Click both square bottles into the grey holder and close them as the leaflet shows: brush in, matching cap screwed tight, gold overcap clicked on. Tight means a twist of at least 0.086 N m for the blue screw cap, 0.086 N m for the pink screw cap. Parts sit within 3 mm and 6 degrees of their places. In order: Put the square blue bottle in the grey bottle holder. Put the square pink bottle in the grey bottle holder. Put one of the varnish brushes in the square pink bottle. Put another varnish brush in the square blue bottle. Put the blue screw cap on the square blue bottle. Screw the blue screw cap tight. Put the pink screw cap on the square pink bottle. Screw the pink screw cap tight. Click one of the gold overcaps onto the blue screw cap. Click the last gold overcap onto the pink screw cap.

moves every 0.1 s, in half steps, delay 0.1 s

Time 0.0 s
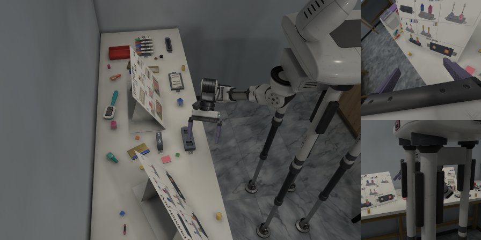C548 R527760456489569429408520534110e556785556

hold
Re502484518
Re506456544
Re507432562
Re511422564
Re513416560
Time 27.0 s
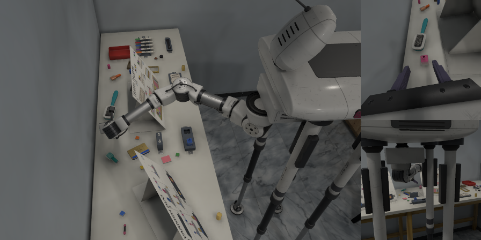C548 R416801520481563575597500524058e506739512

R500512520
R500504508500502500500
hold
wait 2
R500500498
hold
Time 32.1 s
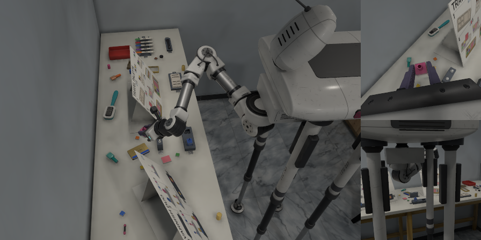C548 R461767477437563545558500582030e531709533

R500500500500498500500 B500499500
B499497500
B497493500
B495489500
B494485500
B493481500
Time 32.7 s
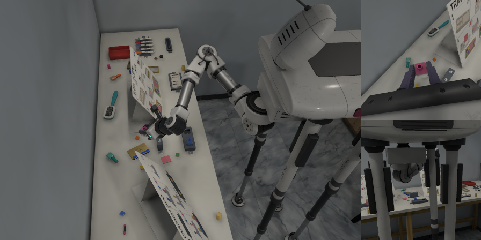C548 R462767481436563545557500582030e532709537

B492478500
B490474501
B489471501
B488468501
B487466500
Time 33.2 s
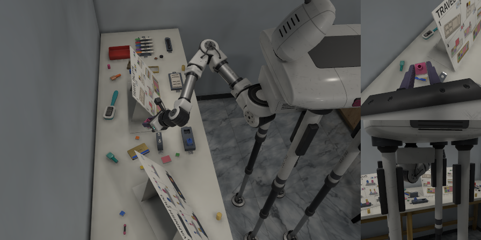C548 R465767493436563544557500582030e536709551

B486463500
B485460500
B484458501
B483457501
B483455501
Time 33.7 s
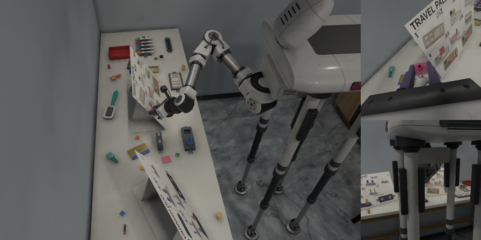C548 R471767514436563544557500582030e542709572

B483454500
B482453500
B482453500
B482452501
B482452501
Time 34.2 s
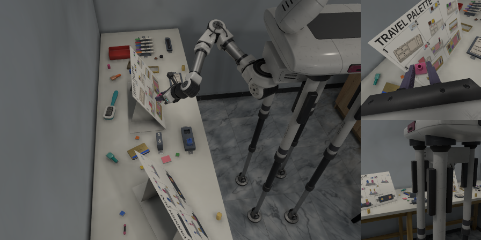C548 R478767538436563544557500582030e549709596

B482453501
B482454500
B482455500
R500500500 B483456500
B484457501
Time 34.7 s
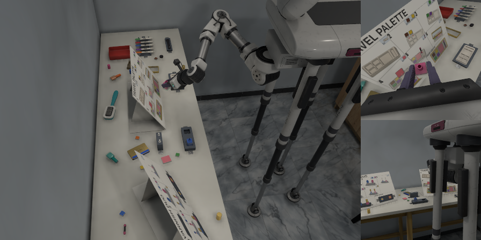C548 R485767562436563544557500582030e556709620

B485459501
B485462501
B486465500
B487467500
B489470500
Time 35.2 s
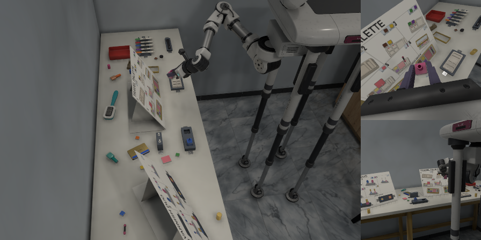C548 R491767582436563544556500583030e561710640

B490473500
B491476500
B492480501
B494483501
B495487500
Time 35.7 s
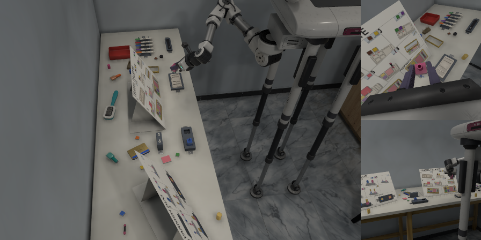C548 R494767595436563544556500583030e564710652

B497491500
B498495500
hold
hold
hold
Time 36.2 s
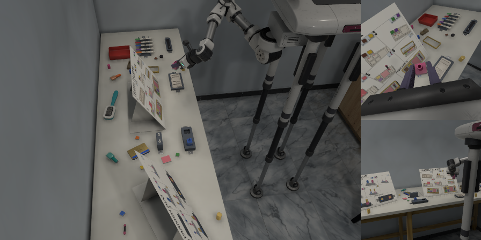C548 R495767598436563544556500583030e565710654

R500510484500496500500
R499520464500494500500
R499534438500488500500
R500542420500484500500
R504546404500480500500
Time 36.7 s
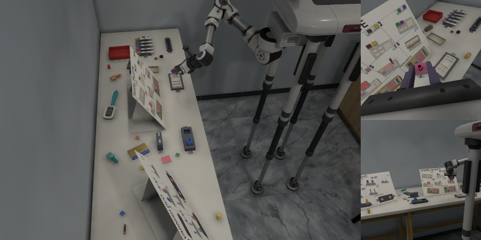C548 R495773587433563539550500587030e557713648

R508546392500476500500
R514546384500474500500
R518542382500472500500e439528425
R522540382498472500500e445524423
R526536384498470500500e453522425
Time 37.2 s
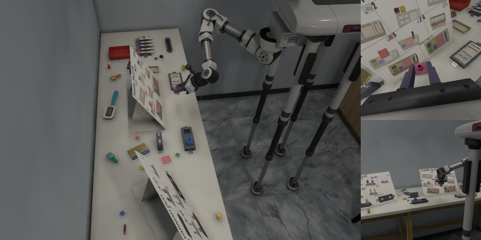C548 R498784558425563523529500596030e541720631

R530538385500468498500e457526423
R532538385500468500500e461528421
R534544387500466500500e465530423
R536548393498466500500e473532423
R532552407498470500500
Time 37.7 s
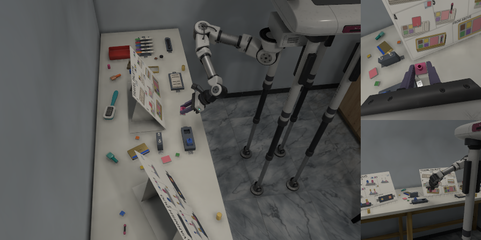C548 R506795529422563501501500600030e531727610

R525552424500474498500
R517542446500480498500
R511532466500486500500
R506518484
R502506494
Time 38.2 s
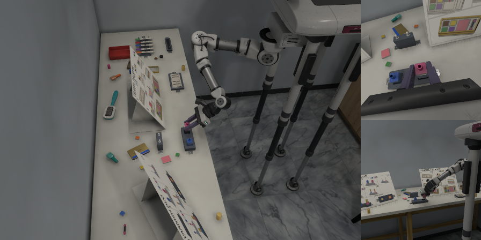C548 R511805516423563489486499599030e529734602

hold
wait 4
R500508500
R498518500
R498522500
R498518500
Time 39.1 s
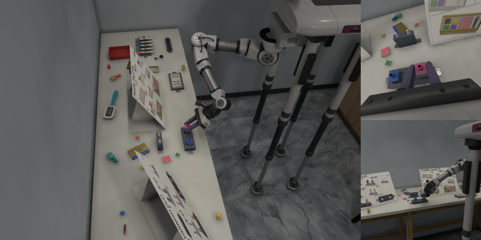C548 R510808516423563490486499599030e528736601

R500510498
R502506500
R502502500
hold
R500500500
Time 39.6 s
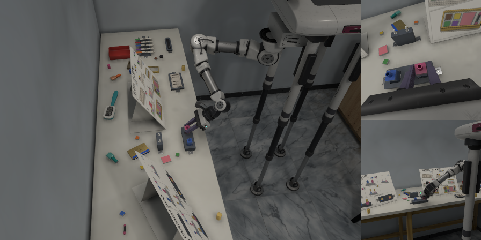C548 R510809516423563489486500599030e528737601

R500504500
R500508500
R500510500
R500512500
R500512500
R500512500
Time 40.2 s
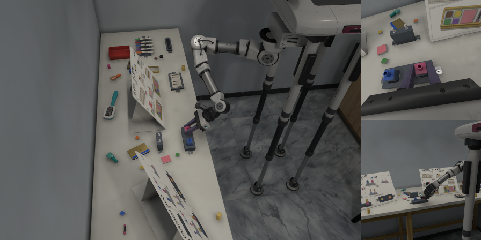C548 R510811516423562489486500599030e528739600

R500516500e498500498
R500522500
R500526500500500496500
R498502500500500498500
R500502500
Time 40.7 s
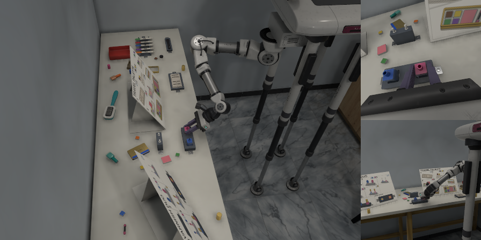C548 R510811516422562489486500599030e528738600

hold
hold
hold
hold
R502500500500500498500
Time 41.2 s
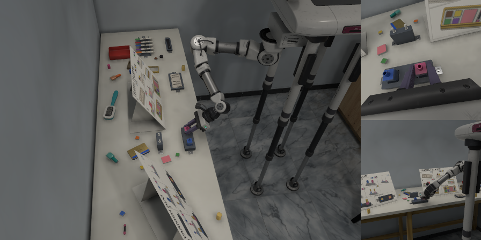C548 R510811516422562489486500599030e528738600

R502498500
R502496500
hold
hold
R500500500500500500500
hold
hold
hold
R500500500500500500514
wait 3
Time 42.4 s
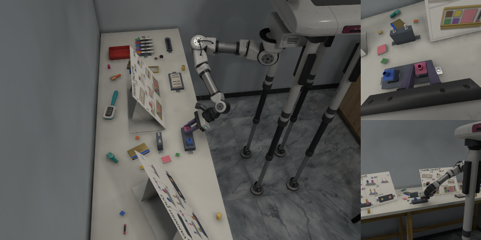C548 R510811516422562489486500599033e528738600

hold
hold
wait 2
R512480502500500498500
R522462504500500498485
R526450502
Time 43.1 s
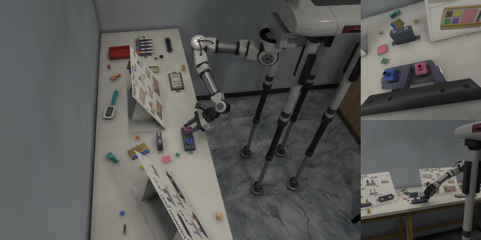C548 R511809516423563489486500599044e528736601

R518452500
R490456490
R458462481500498500500e504472502
R421470470e502472504
R399474464500496498500e502478500
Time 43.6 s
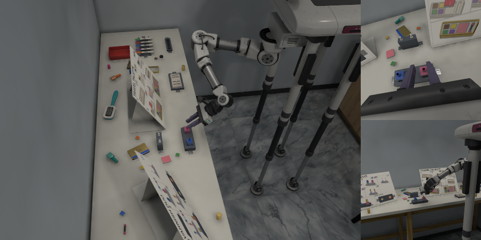C548 R509798514423563489485500599029e529730602

R393480462e500486492
R403486466500496500500
R425490473
R448492481
R474498492
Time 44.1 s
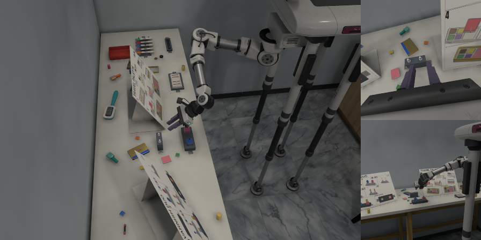C548 R486794506424563487483500599029e529729599

R490500498
hold
R500500500
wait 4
R490514500
R478530498500500500490e496512492
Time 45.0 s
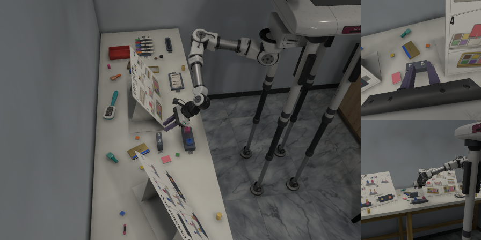C548 R483794505424563487483500599029e529729599

R468542495
R468542493
R472538495
R478526496
R488512498
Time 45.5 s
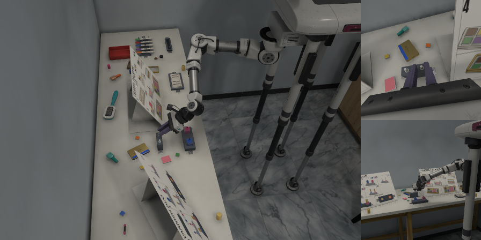C548 R475804504424563487483500599019e528735596

R496504498
hold
R500500500500498500481
hold
R500500500500500500500
R500500500
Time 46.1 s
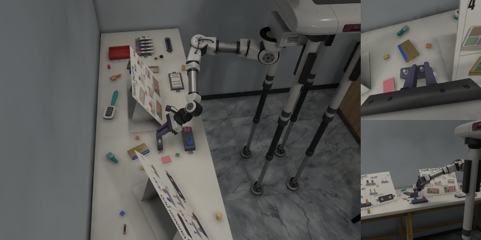C548 R475804504424563486482500598019e528735596

hold
hold
hold
hold
R500482500
R500462500
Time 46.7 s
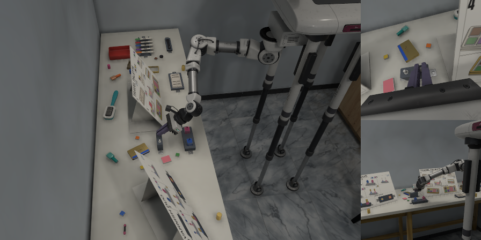C548 R475804504424563487483500598007e528735596

R500446500
R500444502e504460508
R510446504
R528454509500502500500
R556468517500504500500
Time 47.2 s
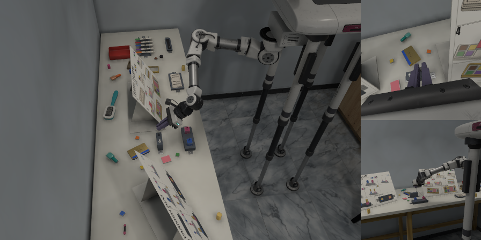C548 R478790505424563487483500599007e529726599

R577480527500506500500
R597492534500508500500e506484514
R605500536500508500500
R599506536502508500500
R585508532502508498500
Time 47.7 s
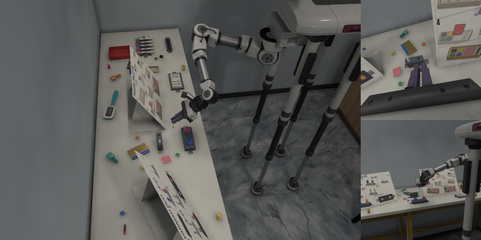C548 R499787512423563490488501599007e530723603

R564510521
R544510513500504500500
R522508506500502500500
hold
hold
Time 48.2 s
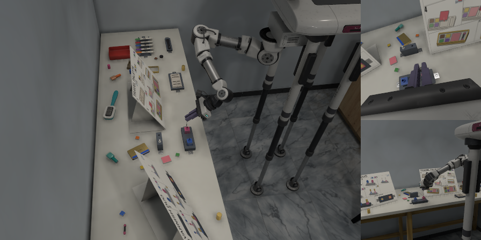C548 R511789516423563493491500600007e530725602

R500500500
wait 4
R500502500
R500504500
R502506500
R502508500
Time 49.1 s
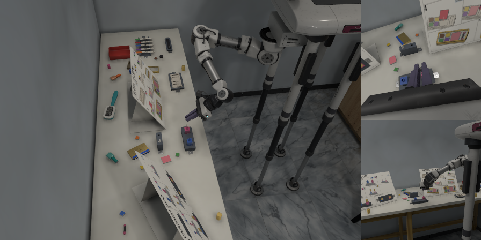C548 R511790516423563493491500600007e529725602

R500510500
R500512500
R500512500
R500512500
R500512500
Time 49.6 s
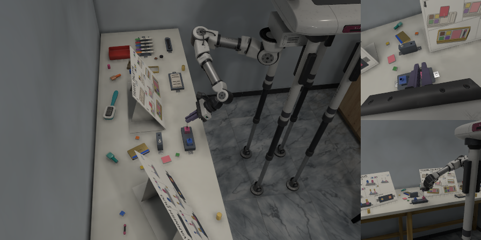C548 R511793516423563493491500600007e529727601

R500512500
R500508500
hold
hold
hold
R502518500e498504494
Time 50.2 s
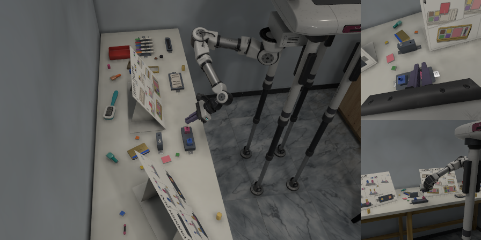C548 R511795516423563493491500600007e529728601

R502534500e496512492
R500544500
R500540500
R500524500
hold
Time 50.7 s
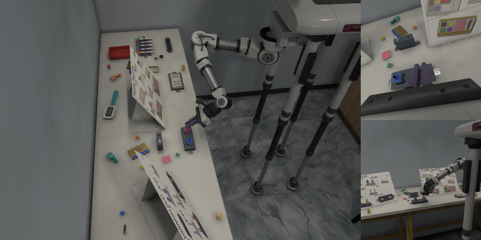C548 R511803516423563493491500600007e528732599

hold
R500504500500500498513
hold
hold
hold
hold
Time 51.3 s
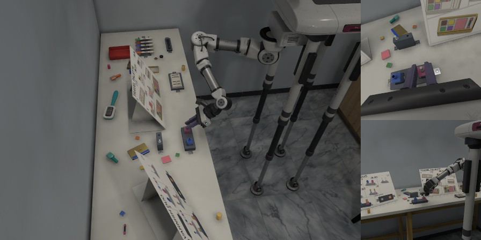C548 R511803516423564493491500600020e528732599

hold
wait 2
R510484500500500500509
R516470500
R510462494500498500500
R494466484500496500500
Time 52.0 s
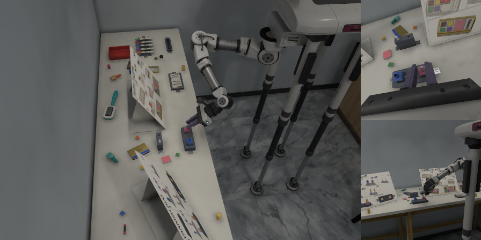C548 R513799516423564493491500600029e528730599

R467472469500492502500
R443480453500490502500
R419488442500486500500e500486484
R411494436500484500500e498492482
R413496440500486500500e498496478
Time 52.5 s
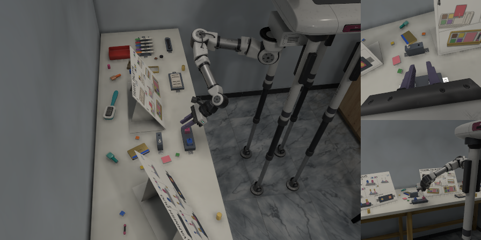C548 R498794504424563486481500598029e528727596

R425500449500488500500
R443500463498490500500
R461500473498492500500
R480500486
hold
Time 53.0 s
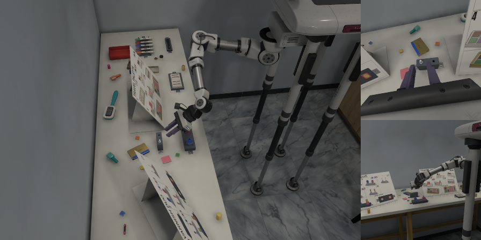C548 R485794495425564480474500597029e528728593

hold
hold
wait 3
R488514498
R478528496500500500491
R470540493
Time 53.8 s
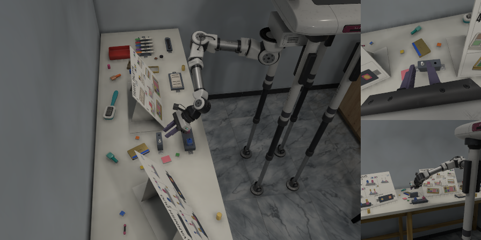C548 R483795495425563480474500597029e528730592

R470542491
R470534491
R478524494e498514484
R488514498e500500492
Re500498498
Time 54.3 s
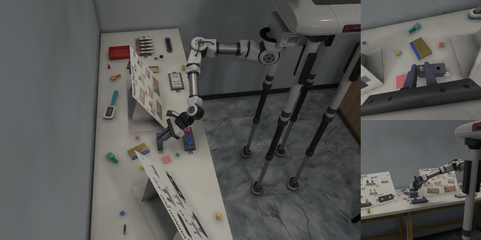C548 R476803493425563480474500597020e527734589

R500502500
R498496500500500502481
hold
R500500500
hold
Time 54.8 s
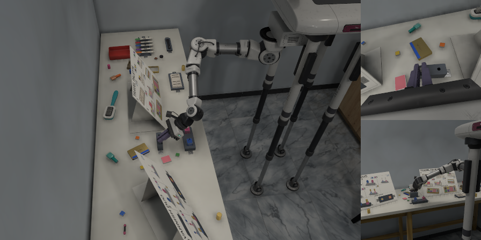C548 R476804493425563480474500597006e527735589

hold
hold
R500482500
R500464500
R500446500
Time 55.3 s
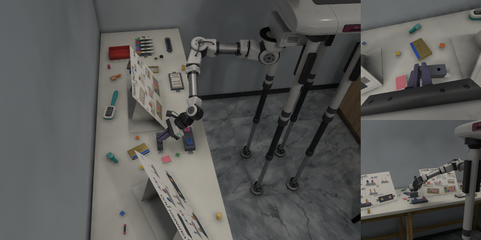C548 R476799493425563480474500597007e527733590

R502444500
R512446500
R528456503
R556468505e504472506
R580482508e504474502
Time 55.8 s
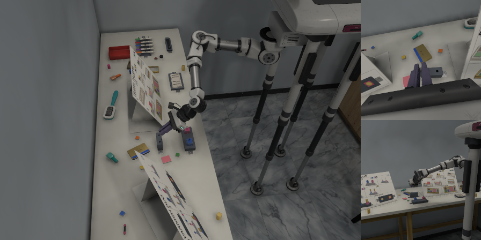C548 R482788494425563480474500597007e528725592

R602494508
R610502510
R604506508
R590508506e498502482
R566510505e500500478
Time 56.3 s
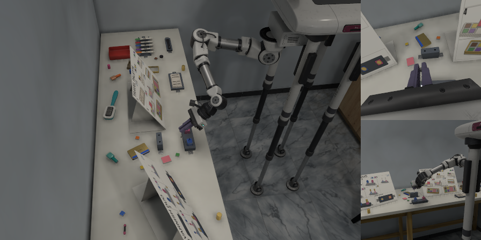C548 R509789496425563479474500596007e528724590

R544510505
R524506502
hold
hold
hold
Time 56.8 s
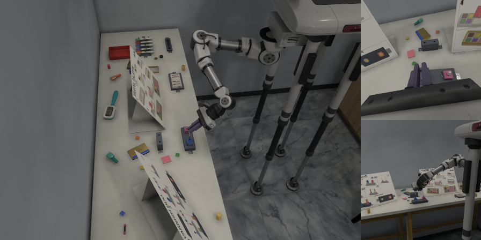C548 R514790496425563480474500597007e528724588

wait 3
R500502498
R500504498
R502508498
R502508500
R500510500
R500510500
